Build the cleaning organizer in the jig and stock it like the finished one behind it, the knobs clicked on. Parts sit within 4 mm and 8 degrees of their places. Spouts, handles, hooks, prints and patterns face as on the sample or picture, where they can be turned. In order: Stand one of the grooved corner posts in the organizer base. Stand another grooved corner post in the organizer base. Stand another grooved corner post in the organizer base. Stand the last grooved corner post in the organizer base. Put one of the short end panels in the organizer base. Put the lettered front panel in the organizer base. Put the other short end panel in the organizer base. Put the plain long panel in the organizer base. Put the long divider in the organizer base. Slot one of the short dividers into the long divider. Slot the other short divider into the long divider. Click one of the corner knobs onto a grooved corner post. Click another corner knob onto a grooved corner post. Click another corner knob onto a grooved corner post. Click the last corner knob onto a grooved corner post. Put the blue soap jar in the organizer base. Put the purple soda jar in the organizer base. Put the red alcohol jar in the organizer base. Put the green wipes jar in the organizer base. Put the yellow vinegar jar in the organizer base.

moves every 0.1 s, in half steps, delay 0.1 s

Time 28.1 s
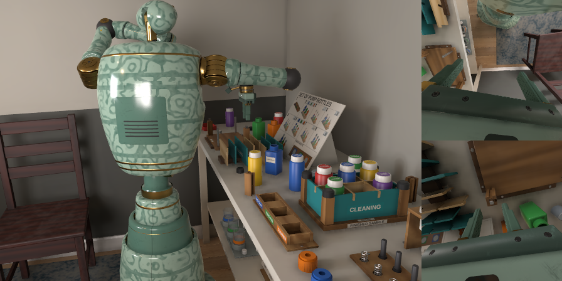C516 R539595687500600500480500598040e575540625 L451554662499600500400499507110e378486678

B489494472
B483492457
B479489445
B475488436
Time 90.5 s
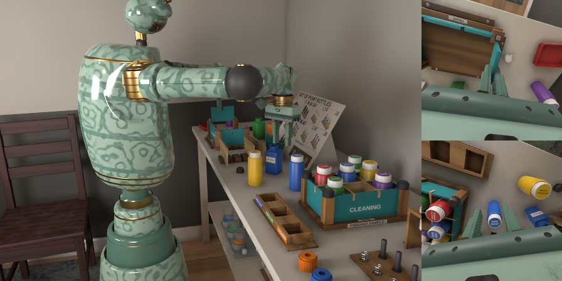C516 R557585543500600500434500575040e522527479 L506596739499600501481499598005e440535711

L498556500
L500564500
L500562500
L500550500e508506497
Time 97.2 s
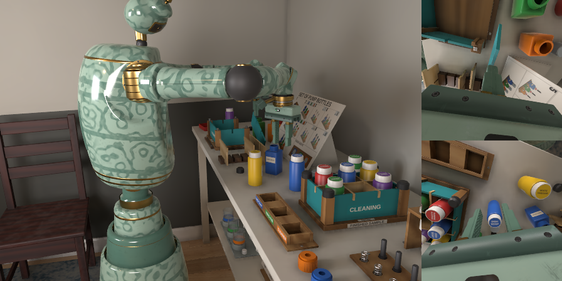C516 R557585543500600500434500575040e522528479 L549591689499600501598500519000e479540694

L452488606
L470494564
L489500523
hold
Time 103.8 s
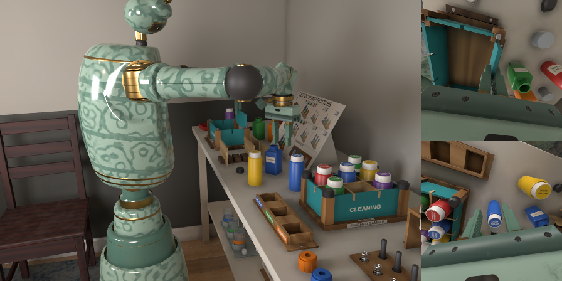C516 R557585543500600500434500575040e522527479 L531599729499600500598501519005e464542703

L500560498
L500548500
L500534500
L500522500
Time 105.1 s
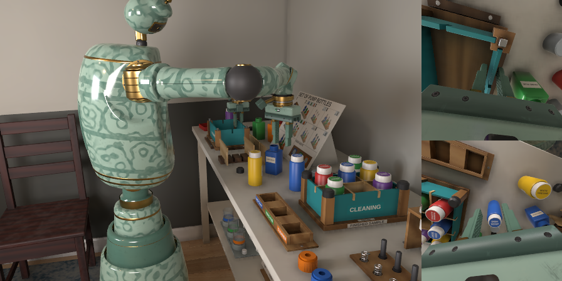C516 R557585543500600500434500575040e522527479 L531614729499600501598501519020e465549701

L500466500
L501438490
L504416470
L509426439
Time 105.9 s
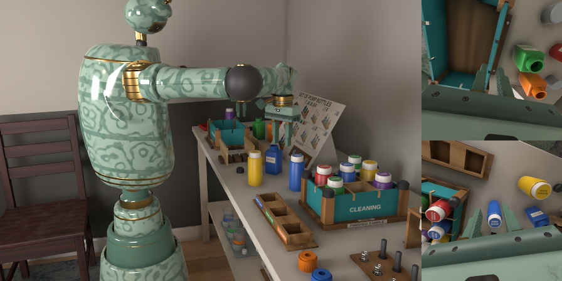C516 R557585543500600500434500575040e522528479 L534598710500600501598500519020e463542704

L520510363
L522510364
L522510366500500500500
L521512370
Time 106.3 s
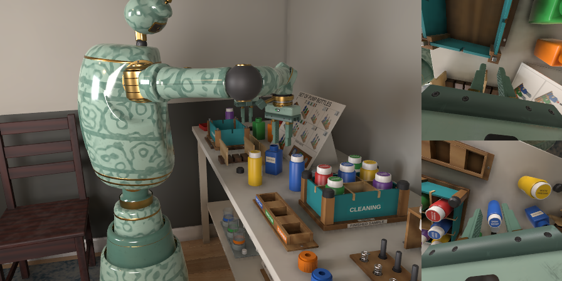C516 R557585543500600500434500575040e523527479 L540599681499600501598501519024e470544699

L517512381
L513518409
L508526447
L503526478
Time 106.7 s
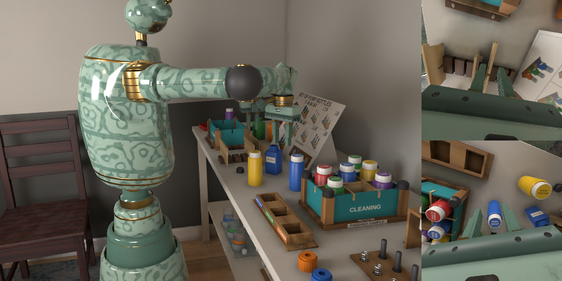C516 R557585542500600500434500575040e522527479 L544602657499600501598500519024e481546691

hold
hold
hold
hold
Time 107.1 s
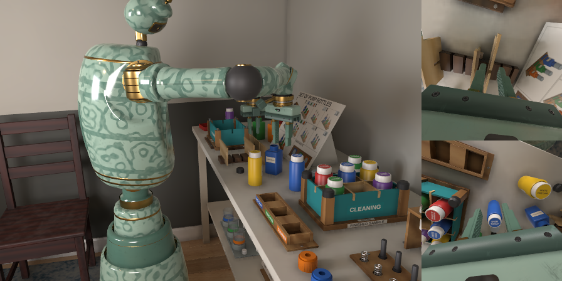C516 R557585543500600500434500575040e522528479 L545605654499600501598500519024e482548689

L500528500
L500552500
L498560500
L498550502
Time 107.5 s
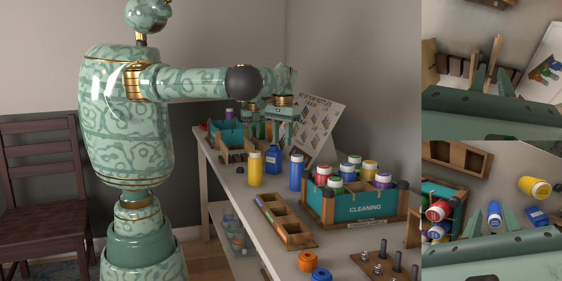C516 R557585543500600500434500575040e522528479 L545612654499600501598501519024e482551688

L498530500
hold
L500502500500500498500
L500502500500500498476
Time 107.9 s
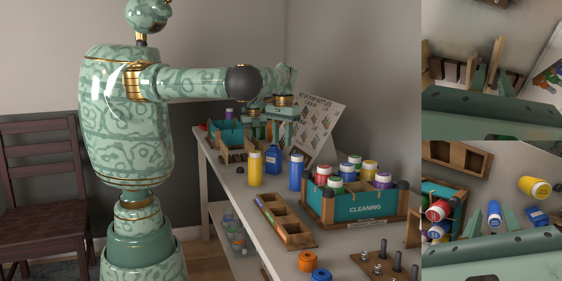C516 R557585543500600500434500575040e522528479 L545617654499600501598500519024e482554687

hold
hold
hold
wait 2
L498478500
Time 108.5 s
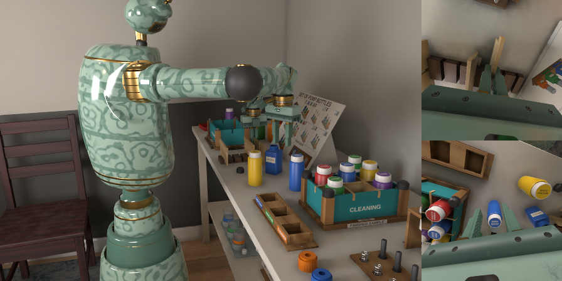C516 R557585543500600500434500575040e522528479 L545617654500600501598500519005e481554687

L498452500
L500420502
L497396506
L488388527
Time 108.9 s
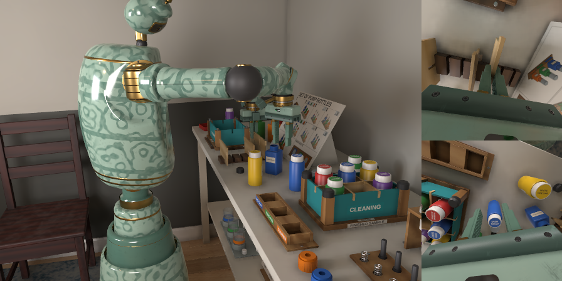C516 R557585543500600500434500575040e522528479 L544610654500600501598500519005e482549689

L476398553
L462432583
L452468608
L448496620500500502500
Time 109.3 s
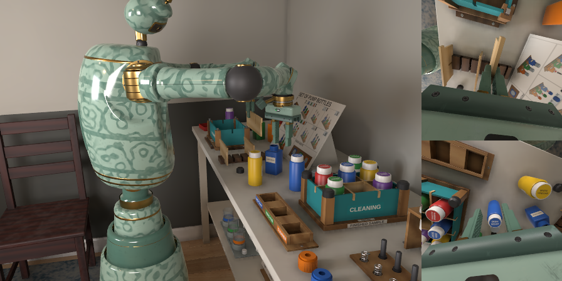C516 R557585542500600500434500575040e522528479 L540587664501600501598499519005e476538697

L448506622
L448510620
L448510620
L448512622
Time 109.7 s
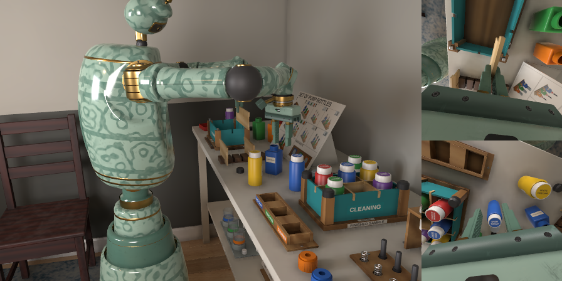C516 R557585543500600500434500575040e522528479 L529587690500600501598500519005e459538706

L448510620
L454510610
L460508595
L470506570
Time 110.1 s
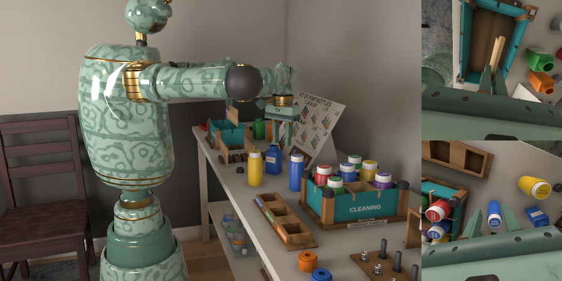C516 R557585543500600500434500575040e522528479 L519588712499600500598501519005e446537710

L479506545
L489504523
hold
hold
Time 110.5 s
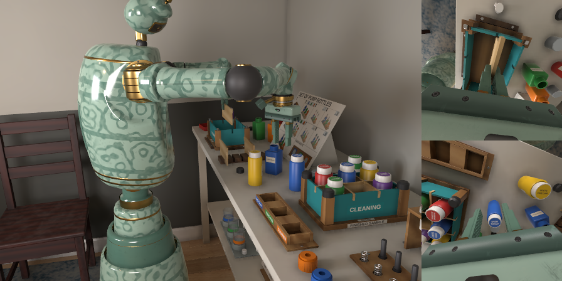C516 R557585543500600500434500575040e522528479 L513589725499600501598501519005e443536711

hold
hold
L501506496
L503510496
L502518498
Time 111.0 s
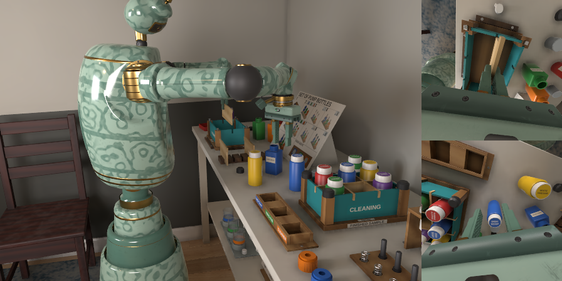C516 R557585543500600500434500575040e523528479 L513589725499600501598501519005e443536711

L500524500
L498526500
L498522500
L498514500
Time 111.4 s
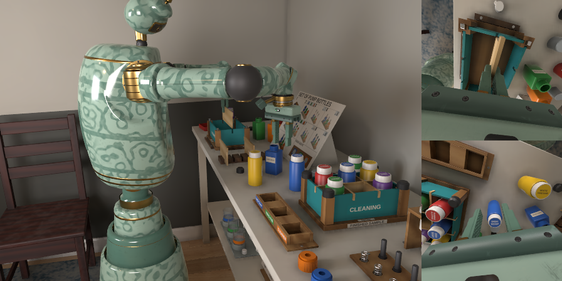C516 R557585543500600500434500575040e523528479 L513594725499600501598501519005e443538711

hold
hold
hold
L500518500
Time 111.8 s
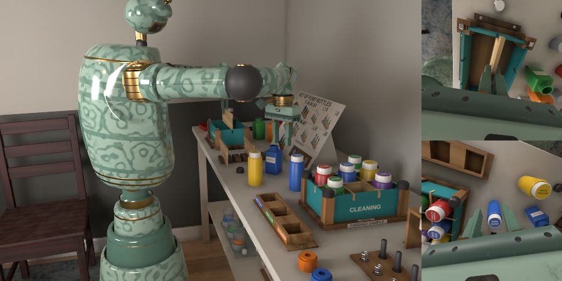C516 R557585543500600500434500575040e522528479 L513596725499600501598501519005e443538711

L500534500
L498546500
L498550500
L498546498
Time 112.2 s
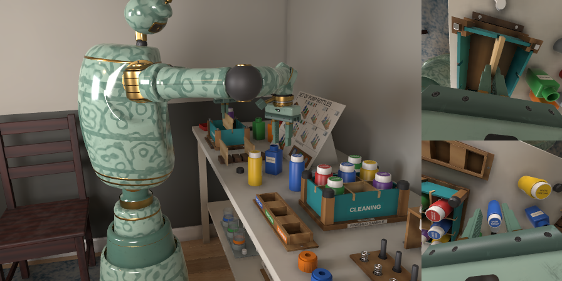C516 R557585543500600500434500575040e522528479 L513603725499600501598501519005e443540710

L500536498
L500526500
L500520500
L498512500
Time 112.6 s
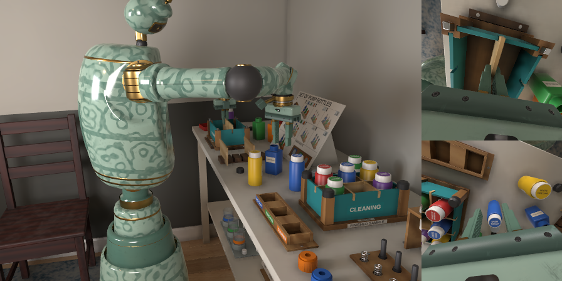C516 R557585543500600500434500575040e522528479 L513609725499600501598501519005e444543710

hold
hold
hold
L498496500
L498488500
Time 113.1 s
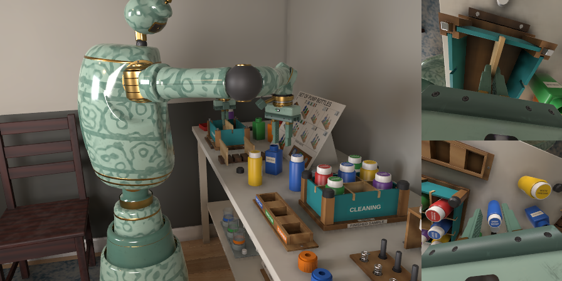C516 R557585543500600500434500575040e522528479 L513610725500600499598500519005e444543710

L500482500
L500482500
hold
hold
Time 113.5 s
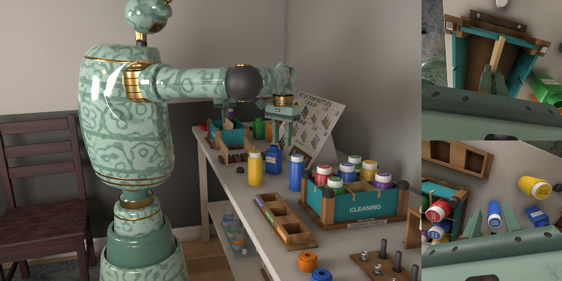C516 R557585543500600500434500575040e522528479 L513607725499600501598501519005e444542710

hold
L498500500
L498502500498500500500
L498508500
L500516500
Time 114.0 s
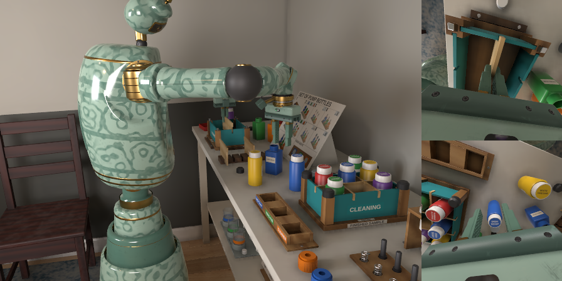C516 R557585543500600500434500575040e523528479 L513607725499600500598501519005e444542710

L500520500
L498518500
L498512500
hold
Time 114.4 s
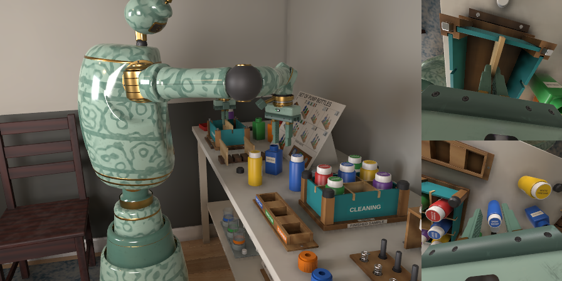C516 R557585543500600500434500575040e522528479 L513610725499600500598501519005e444543710

hold
hold
L500508500e500494500
L500516500500502498500e502496500
L500520500
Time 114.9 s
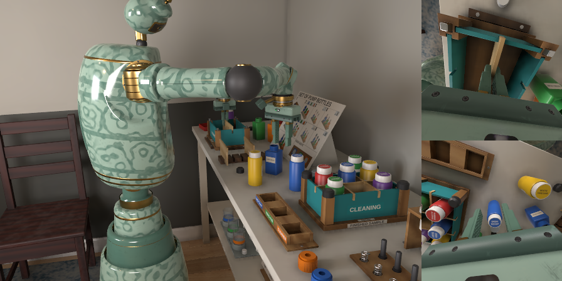C516 R557585543500600500434500575040e522527479 L513611725499600500598501519005e444543710

L498518500
L498510500
hold
hold
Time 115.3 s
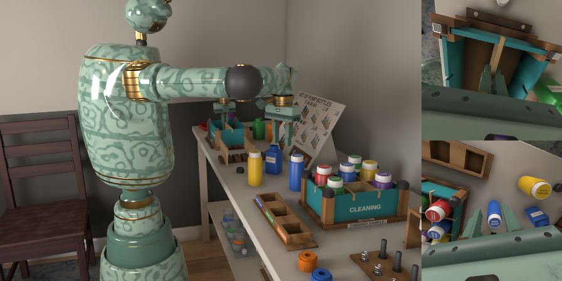C516 R557585543500600500434500575040e522527479 L513614725500600500598500518005e445544709

L500502500500500500515
hold
hold
hold
